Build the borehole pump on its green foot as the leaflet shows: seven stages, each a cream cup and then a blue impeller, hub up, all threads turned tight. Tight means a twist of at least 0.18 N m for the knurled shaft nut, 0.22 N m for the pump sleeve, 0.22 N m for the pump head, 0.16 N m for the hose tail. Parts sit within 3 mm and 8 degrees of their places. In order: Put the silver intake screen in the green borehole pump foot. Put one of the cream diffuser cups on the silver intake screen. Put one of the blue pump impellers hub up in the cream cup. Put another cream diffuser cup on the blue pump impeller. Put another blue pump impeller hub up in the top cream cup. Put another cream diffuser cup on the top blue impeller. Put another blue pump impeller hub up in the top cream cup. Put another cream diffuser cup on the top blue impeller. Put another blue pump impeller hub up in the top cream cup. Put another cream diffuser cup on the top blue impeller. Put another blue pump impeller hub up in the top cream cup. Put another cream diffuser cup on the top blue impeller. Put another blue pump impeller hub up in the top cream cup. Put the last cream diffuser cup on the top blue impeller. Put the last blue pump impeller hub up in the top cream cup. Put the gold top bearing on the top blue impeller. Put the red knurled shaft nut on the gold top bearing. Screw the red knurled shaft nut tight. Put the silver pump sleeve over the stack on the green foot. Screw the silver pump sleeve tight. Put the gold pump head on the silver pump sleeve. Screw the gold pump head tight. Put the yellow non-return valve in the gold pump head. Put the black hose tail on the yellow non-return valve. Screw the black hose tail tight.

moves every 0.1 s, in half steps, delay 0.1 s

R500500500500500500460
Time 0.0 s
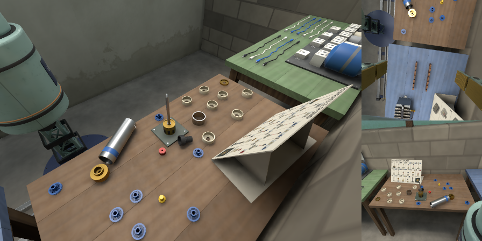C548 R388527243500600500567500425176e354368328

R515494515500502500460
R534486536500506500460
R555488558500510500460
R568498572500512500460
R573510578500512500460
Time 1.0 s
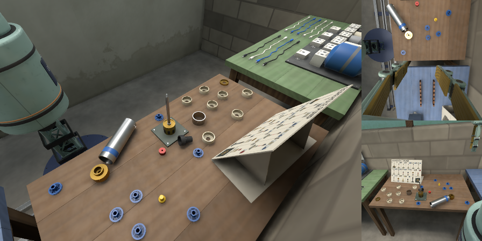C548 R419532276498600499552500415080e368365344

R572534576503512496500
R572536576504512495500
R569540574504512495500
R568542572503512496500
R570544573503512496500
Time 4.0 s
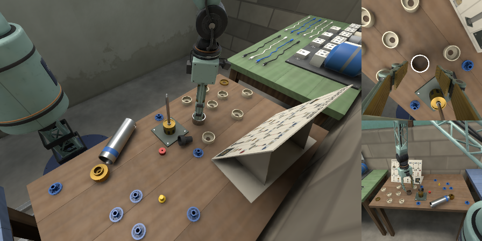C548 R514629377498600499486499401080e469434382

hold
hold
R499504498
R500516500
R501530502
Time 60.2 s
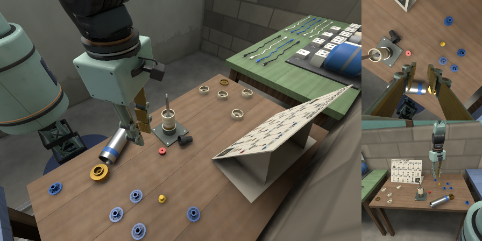C548 R466596317500600502467502406034e429402336

R472574422496508500500
R474584430496508500500
R478594444496510500500
R484598459496508500500
R490594474496506500500
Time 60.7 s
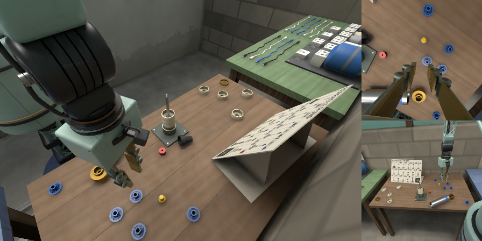C548 R459617297500600502459502409034e433419315

R495578487496506500500
R497544495
hold
R498500501
hold
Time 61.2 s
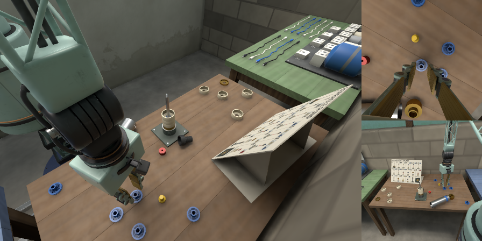C548 R457633293500600500456500410034e438433308

hold
hold
R503518501
R503534501
R501534502
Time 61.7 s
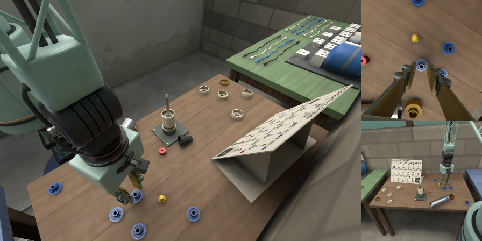C548 R457636293500600500456500410034e440436307

R500522500
R500510500
hold
hold
R500500500499500498466
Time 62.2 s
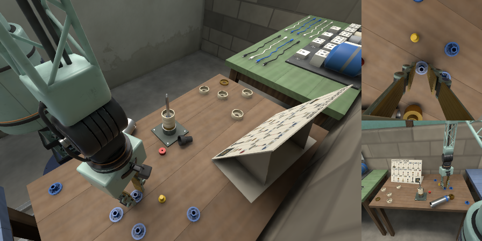C548 R457640294500600500456500410034e441439306

hold
R500500500500500500500
hold
hold
hold
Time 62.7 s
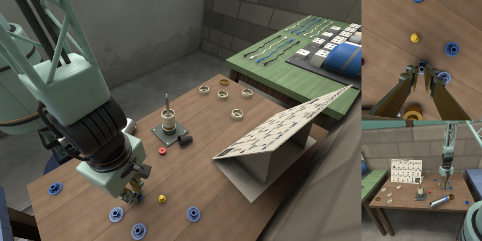C548 R457640294500600500456500410015e441439306

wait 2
R502466503500496500500
R503430510500492500500
R508406527501486502500
R514406542501480502500
R520408556502478503500
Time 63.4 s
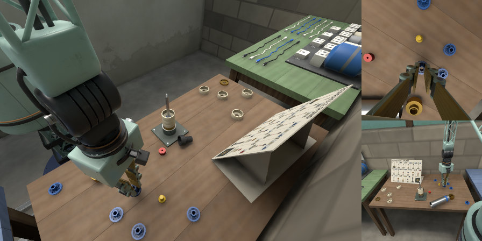C548 R459625297501600499463500407015e436423316

R522410563501478502500
R526418568503480501500
R527420572504478503500
R527422577504478503500
R529426580504478503500
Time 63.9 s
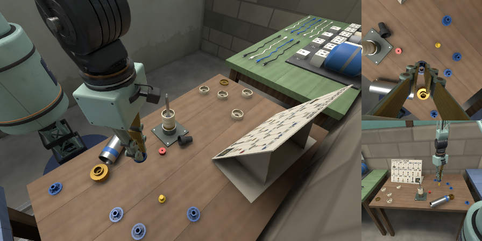C548 R465601315501600499483499401015e432403338

R530432582503478501500
R532438585503478501500
R533448592503480501500
R536456597504480500500
R536474601504478500500
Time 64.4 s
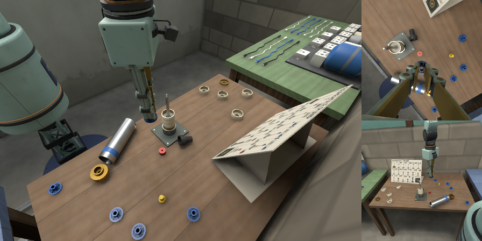C548 R473585336500600498501498400015e428393355

R536492601505478502500
R535512591504480500500
R527524572504484500500
R513518541
R505506513503498498500
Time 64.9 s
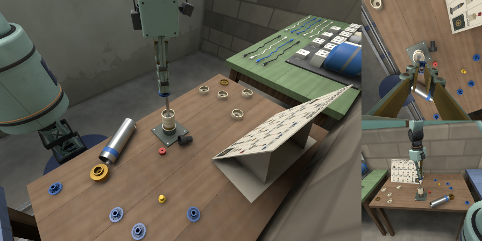C548 R481584361499600498519499402015e433393372

hold
hold
R500520500
R500536500
R503540501
